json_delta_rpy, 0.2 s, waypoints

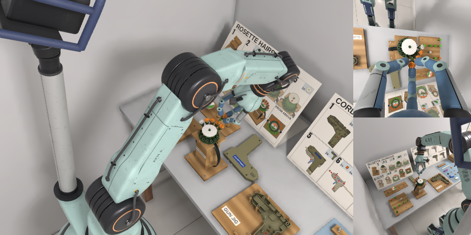R 419 97 1057, -42 34 -84, 48 87 11, 15, tips 0 -16 146, 13 7 145, -13 8 146. Base. Camera -145 -451 1959, 36 53 -76, 83 -56 0

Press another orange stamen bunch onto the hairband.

{"arm": {"position": {"x": 3.6, "y": -20.6, "z": -23.7}, "rotation": {"roll": 0.6, "pitch": 2.6, "yaw": -1.5}, "grip": 0.08, "thumb": {"thumb_x": 0.0, "thumb_y": 0.8, "thumb_z": -0.7}, "index": {"index_x": -2.0, "index_y": 0.0, "index_z": -0.2}, "middle": {"middle_x": 1.6, "middle_y": -1.0, "middle_z": -0.7}}}
